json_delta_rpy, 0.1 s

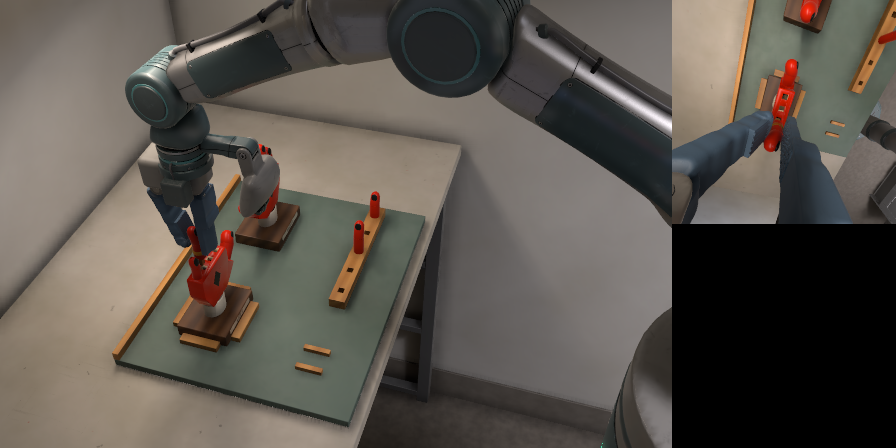R 741 0 177, -3 -1 -100, -99 -13 3, 15. Camera 213 618 902, 35 -66 -66, -90 -44 -3

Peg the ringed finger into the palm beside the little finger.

{"arm": {"position": {"x": -0.4, "y": 0.3, "z": -1.2}, "rotation": {"roll": 0.0, "pitch": 0.3, "yaw": -0.2}, "grip": 0.00}}
